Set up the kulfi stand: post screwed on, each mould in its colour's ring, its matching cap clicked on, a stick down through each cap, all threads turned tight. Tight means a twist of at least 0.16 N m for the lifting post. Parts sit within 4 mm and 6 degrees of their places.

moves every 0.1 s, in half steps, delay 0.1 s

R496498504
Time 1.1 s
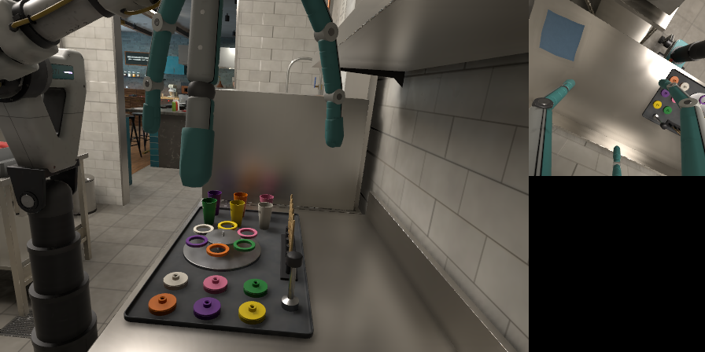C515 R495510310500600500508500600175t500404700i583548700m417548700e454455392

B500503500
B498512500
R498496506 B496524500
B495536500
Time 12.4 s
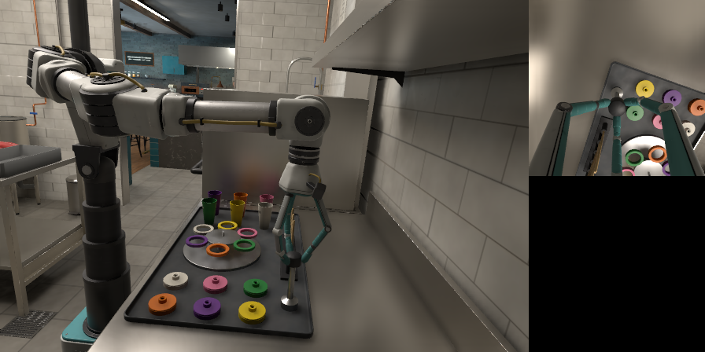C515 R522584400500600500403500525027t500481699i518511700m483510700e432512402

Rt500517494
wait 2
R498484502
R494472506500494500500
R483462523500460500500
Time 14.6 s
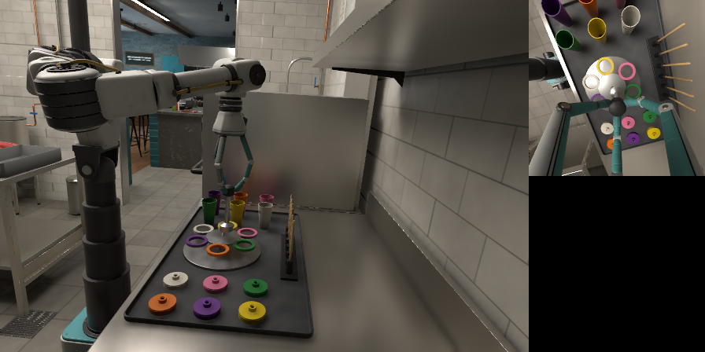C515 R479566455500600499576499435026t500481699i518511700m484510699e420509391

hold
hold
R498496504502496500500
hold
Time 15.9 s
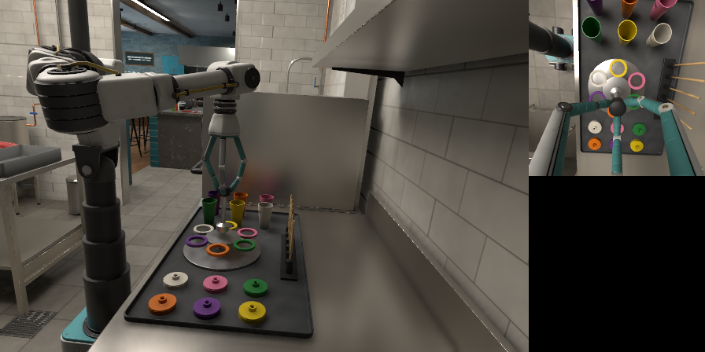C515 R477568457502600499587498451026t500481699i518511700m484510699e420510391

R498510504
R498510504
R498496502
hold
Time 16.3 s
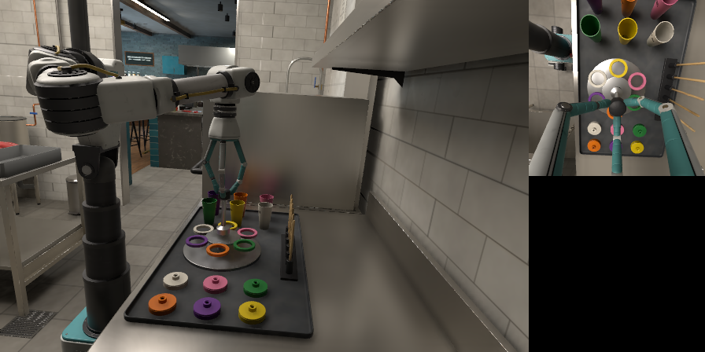C515 R477570457502600499587498451026t500481699i518511700m484510699e420511391

hold
R496494504t501523492i467480484m530482485
hold
hold
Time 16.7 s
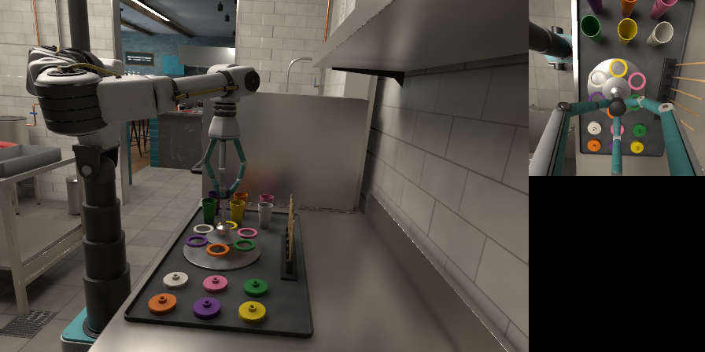C515 R477570457502600500587498451026t500481699i518510699m484510699e420510391

hold
R498494504
R500492504
R500490504
hold
R498498502
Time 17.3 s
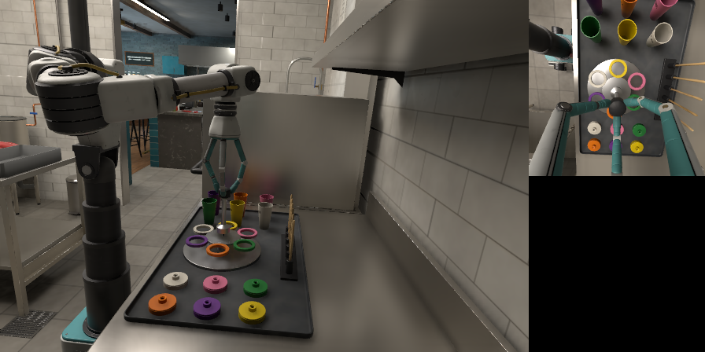C515 R478569457502600500587498451026t500481699i518510699m484510699e420510391

R498502502
R498508502
R498508504
R498510504
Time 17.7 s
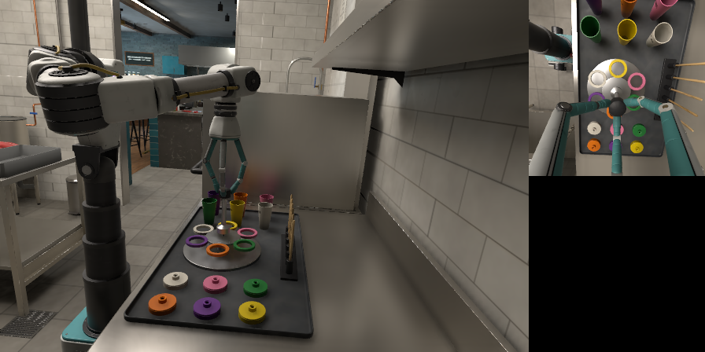C515 R478570457502600499587498451026t500481699i518510699m484510699e420511391

R498510502
R498510502i468480484
R498510502t501523493
R498496504
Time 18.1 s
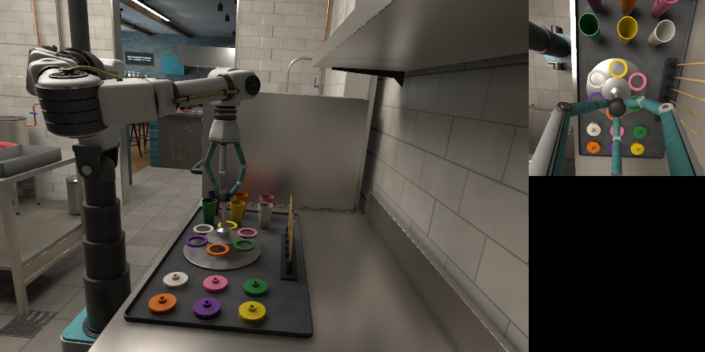C515 R478572457502600500587498451026t500481699i517511699m483509699e420511391

hold
hold
hold
hold
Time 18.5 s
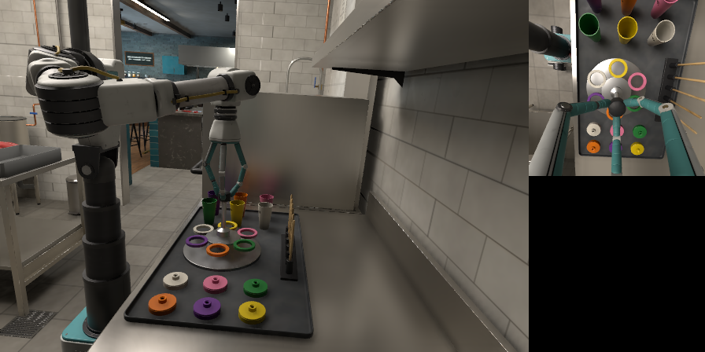C515 R478572457502600500587498451026t500481699i517510699m483509699e420511391

hold
R498496504500514500500t501522493i471480486m530484486
R498496504500530500500t501520494i473482487m528486488
R498496504502540500500t501518495i474483489m526486489
R498496504502544500500t501517495i475484489m524487489
R498496504502546502500t501517495i476485489m523487490
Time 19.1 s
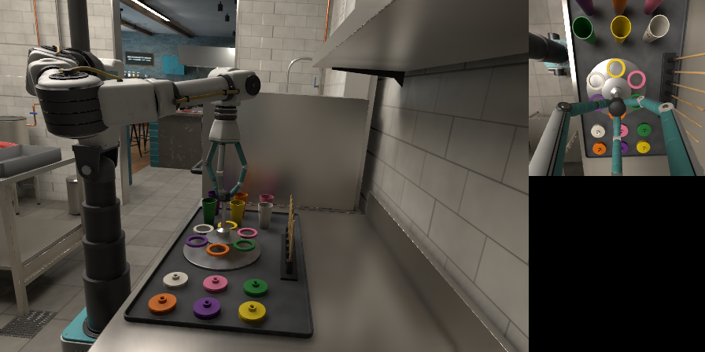C515 R478572457501600500579499438027t500481699i518510699m483510699e420512391

R498496504500550502500t501516496i476485490m522487491
R498496506500574502500t501516496i477486490
R498496506500602500500t501516496m521488491
R498496504500624500500
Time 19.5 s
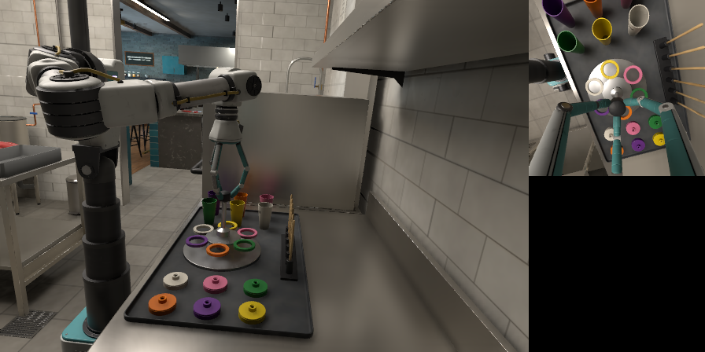C515 R478572457500600500553500415027t500481699i518510699m484510699e420512392

R498496504500632500500
R498496504500634500500
R498496504500634500500
R498496504500634500500
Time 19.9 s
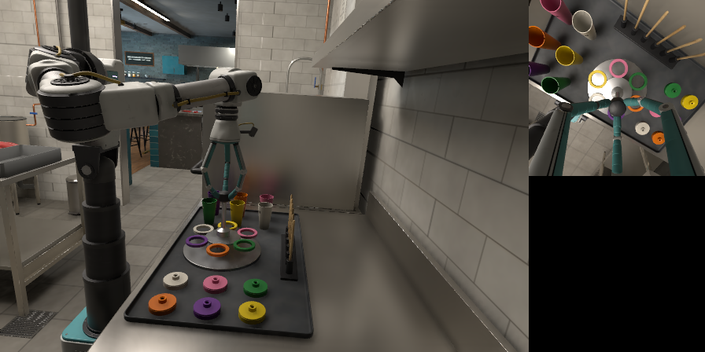C515 R478572457500600500480500402027t500481700i518510699m484510699e420514392

R498496502500636500500t501515495m520487491
R498496502500636500500
R498496502500636500500t501515496i477487491m519487492e496504498
R498496502500634500500t501515496
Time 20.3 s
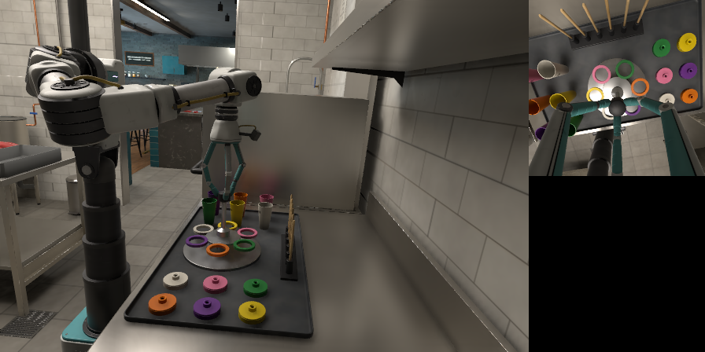C515 R478572457500600501417501445027t500480699i519510699m484510699e420515392

R498496502498634500500t501515496
R498496502500634500500t501516495
R498496502500636500500
R496496502500636500500
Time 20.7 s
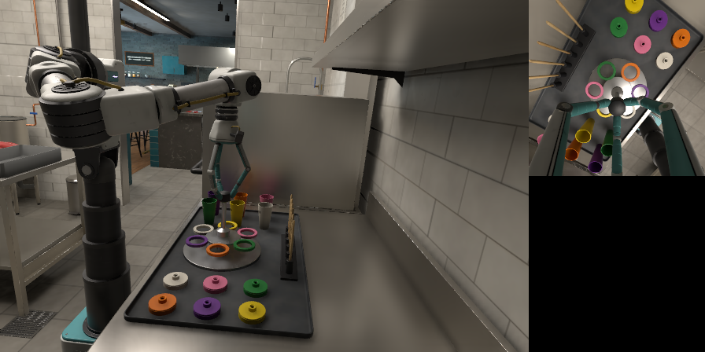C515 R478572457501600500402501519027t500480700i518510699m484510699e420517392

R496496502500636502500
R496496502500634502500
R496496502500634500500e496504498
R496496502500634500500t501516495i476488491
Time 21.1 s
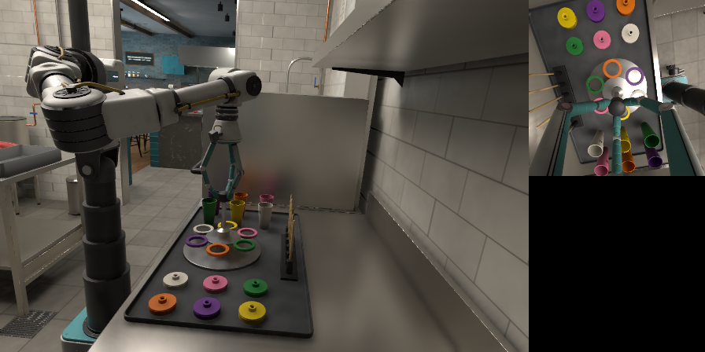C515 R478572457500600500444500583027t500480700i518510699m483509699e420518393

R496496504500634500500
R496496504502636500500
R496496504502628500500
R496496504500592500500
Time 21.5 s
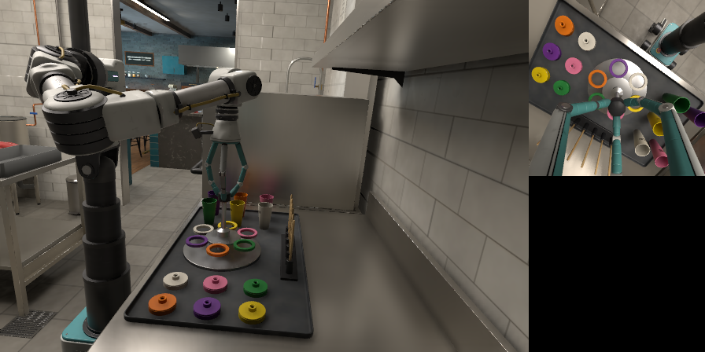C515 R478572457500600500519500598027t500480700i517510699m483509699e420520393

R496496504500550500500
hold
hold
Rt501516495i478486491
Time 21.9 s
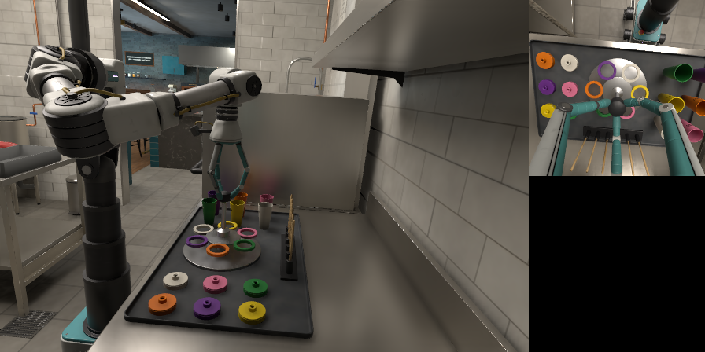C515 R478572457500600500548500588027t500480700i517511699m483509699e420520394

hold
R496496504500496500500t501508498i488493496m510494497
R496496504500490500500t500501500i499500500m500500501
R498498504500464500500t500499500i501501500m499500500
R498498504500424500500t500499500i502501500m499501499
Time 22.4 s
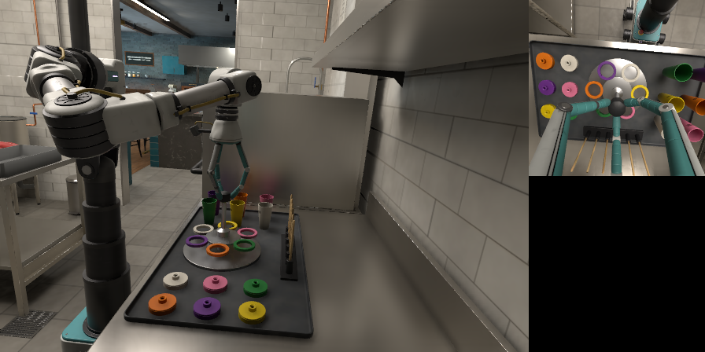C515 R478572457500600500545500589030t500479700i518512700m481510700e420520394

R498498502500390500500t500498500
R498498502500372500500t500498500i503501500m499502500
R498498502500364500500t500495499i504501500m497503500
R498498502500362500500i503501500
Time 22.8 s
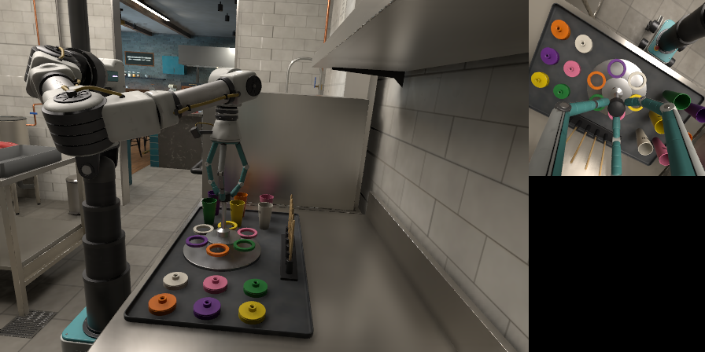C515 R478572457500600500486500599035t500476700i520513700m479511699e420519393

R498498502500362500500t500498500
R498498502500362500500
R498496502500362498500
R498496502500362498500
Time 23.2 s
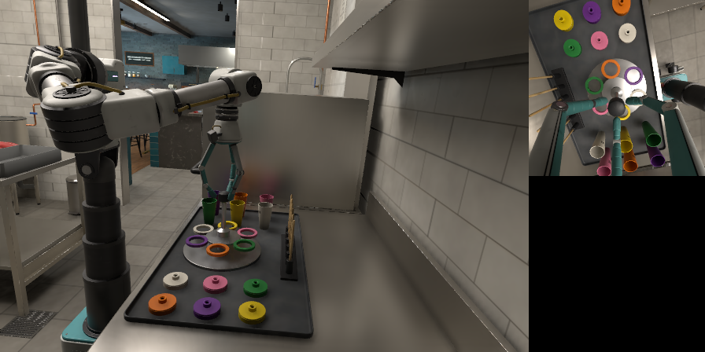C515 R478572457500600500419500558041t500473700i523513700m477513699e420517393

R498498502500362498500
R498498502498362500500
R498498502498362500500e496484492
R498496504498362500500
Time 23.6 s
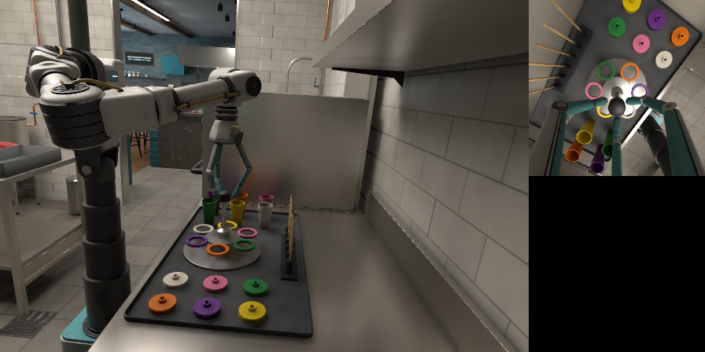C515 R478572457500600500402500482041t500473700i523513700m477513699e420516392

R498498502500362500500
R498498504500362500500
R498498502500362500500
R498496502500362500500
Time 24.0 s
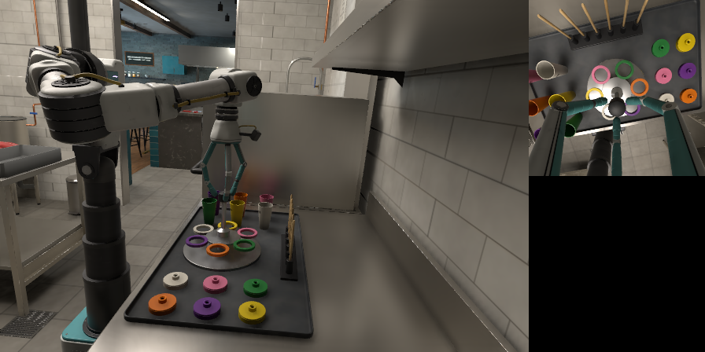C515 R478572457500600500444500417041t500473700i523513700m477513699e420514392

R496496502500362500500
R498498502500360500500
R498498502500360500500
R498498502500362500500
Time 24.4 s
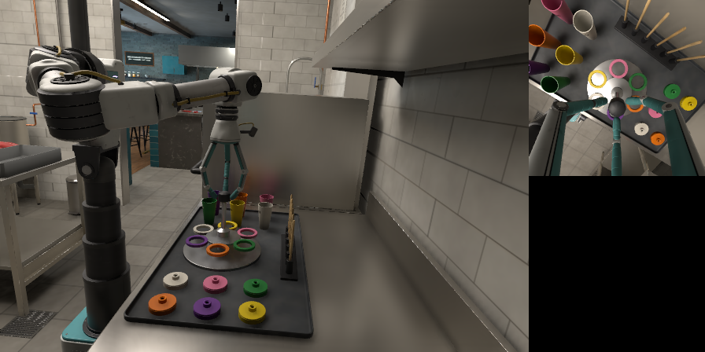C515 R478572457500600500522500402041t500473700i523513700m477513699e420513392

R498498504500362500500
R498498504500362498500
R498496504500362498500
R498496502500362500500
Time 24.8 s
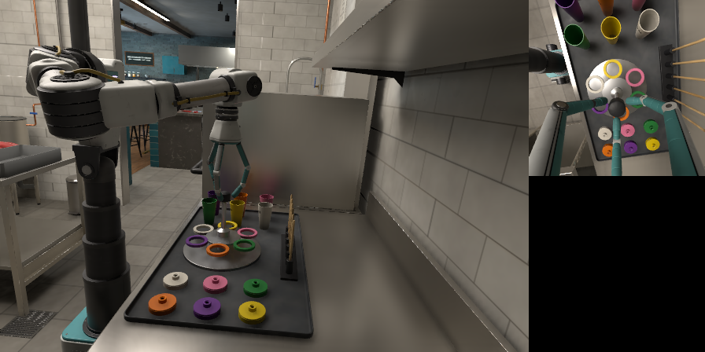C515 R478572457501600500585500448041t500473700i523513700m477513699e420512391

R498498502498362500500
R498498502498362500500
R498498502498386500500
R496496502500428500500
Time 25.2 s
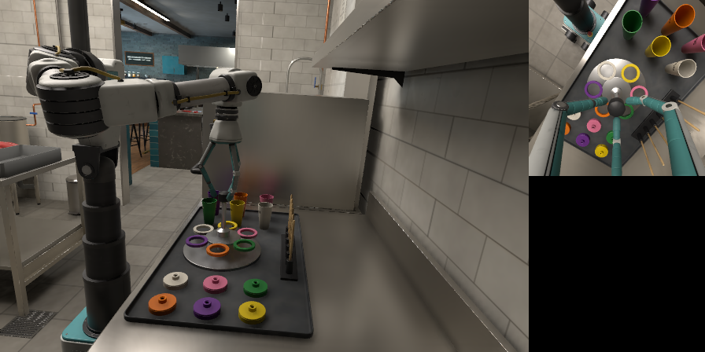C515 R478572457500600500597500524041t500473700i523513700m477513699e420511391

hold
R498498502
hold
hold
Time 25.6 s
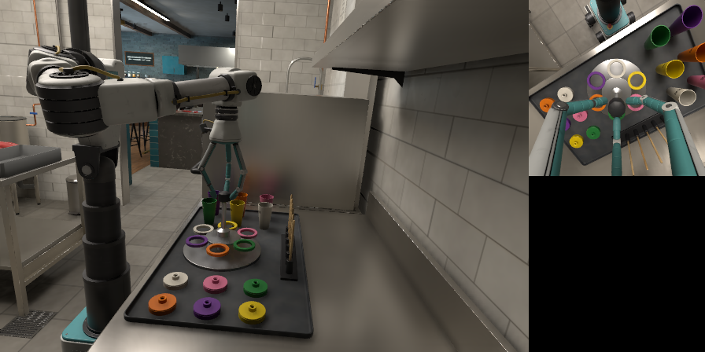C515 R478572457500600500589500545041t500473700i523513700m477513699e420511391

Rt500503500i498498500m502499500
R498498502500504500500t500505500i496497500m504498500e496494496
R498498502500508500500t500505500i496497500m504498500
R498496502500518500500t500505500i495498500m504498500
R498496502500552500500t500501500i495498500m504498500
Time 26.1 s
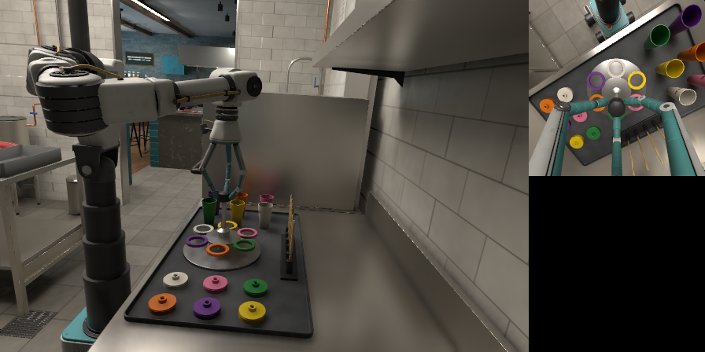C515 R478572457500600500590500543031t500478700i519511700m480511699e420510391

R498498502500592500500t500502500i498499500m501499500
R498498504500622500500t500508497i491496496m508494497
R498498502500634500500t500514495i483492493m515490494
R498498502500636500500i484493494m514490495
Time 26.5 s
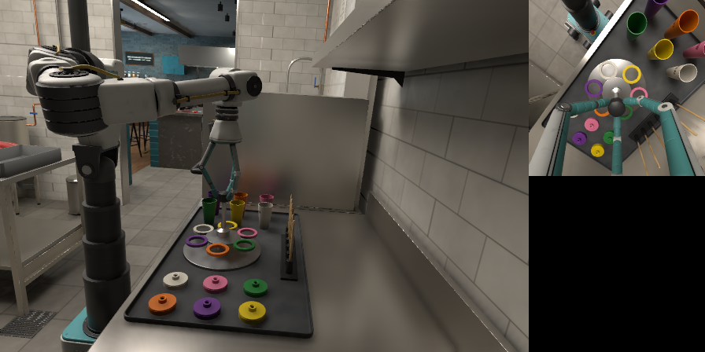C515 R478572457500600500600500492028t500480699i518509699m482511699e420511391

R498496502500638500500t500512497
R498496502500638500500i484493495
R498496502500638500500m514489495
R498496502500638500500t500512496i483493494m514489494
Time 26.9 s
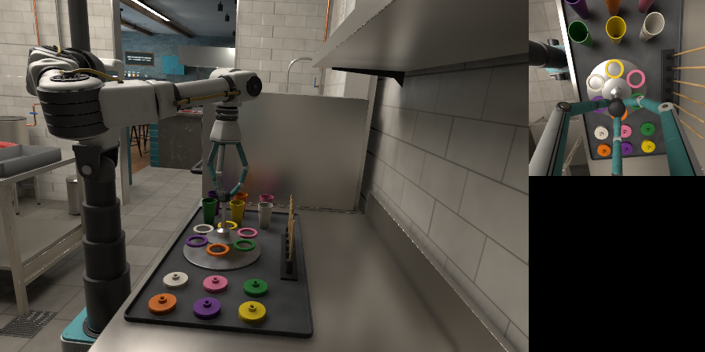C515 R478572457500600500564500423028t500480699i518509699m483511699e420513391

R496496502500640500500t500513496e496504498
R496496502500640500500i482492494m515488494
R496496504500638500500
R496496504500638500500i481492494m516488494
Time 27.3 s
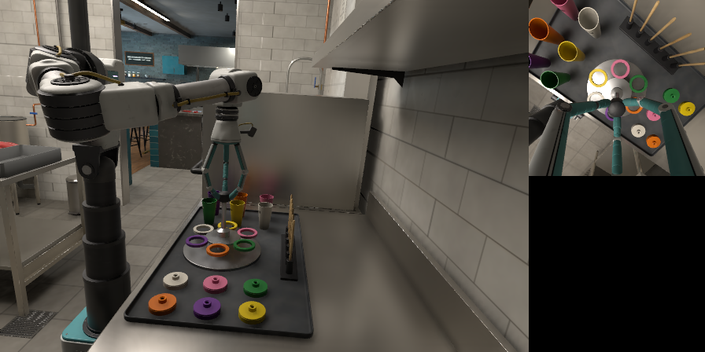C515 R478572457500600500488500401027t500480699i517509699m483511699e420514392

R496496504500638500500t500514496
R496496504500638500500t500515495i479490492m518486492
R496496504500638500500t500516495i478490492m519485492
R496496504500640500500e496502496
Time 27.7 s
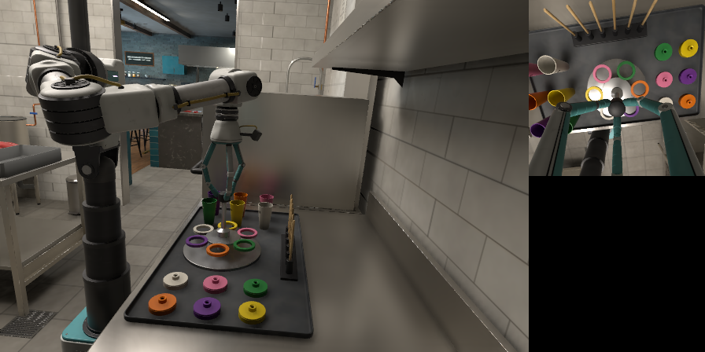C515 R478572457500600500421500439027t500480699i517509699m483511699e420515392

R496496504500640500500
R498496504500638500500
R498496504500638500500
R498496504500638500500
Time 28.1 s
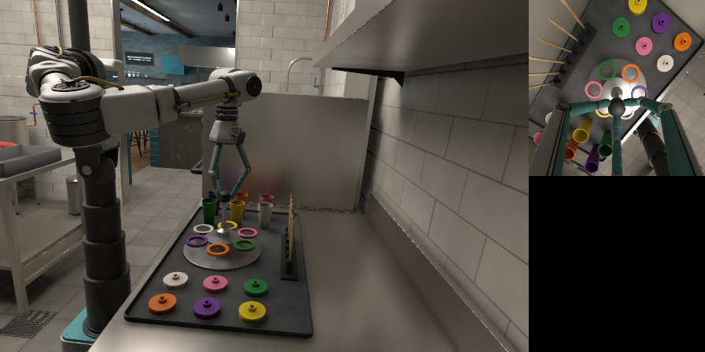C515 R478572457500600500401500515027t500480699i517509699m483511699e420516392

R498496504500640500500
R498496504500640500500
R498496504500638498500
R498496504500638498500
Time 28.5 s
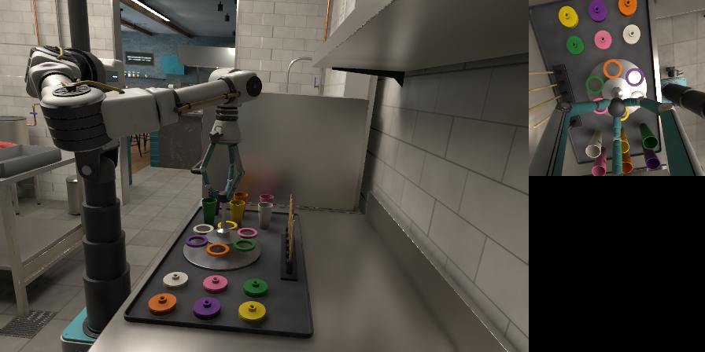C515 R478572457500600500443500582027t500480699i517509699m483511699e420518393

R498496504500638500500
R498496504502640500500
R498496504502632500500
R498494504500594500500
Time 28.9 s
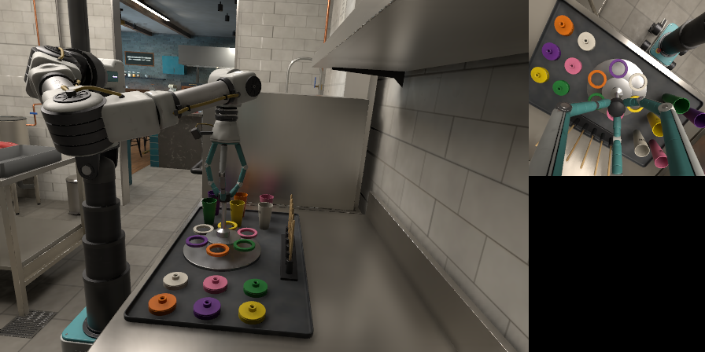C515 R478572457500600500519500598027t500480699i517509699m482510699e420520393

R498494504500550500500
hold
hold
R498496502
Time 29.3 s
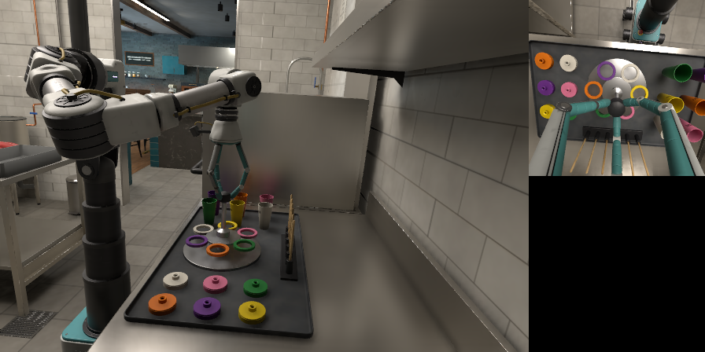C515 R478572457500600500548500588027t500480699i517509699m482510699e420521394

hold
R498496502500498500500t500508498i489495497m510493497
R500496502500492500500t500499500i499500500m500500501
R500498502500466500500i501500500m499500500
R498498502498426498500t500499500i501501500m499501500
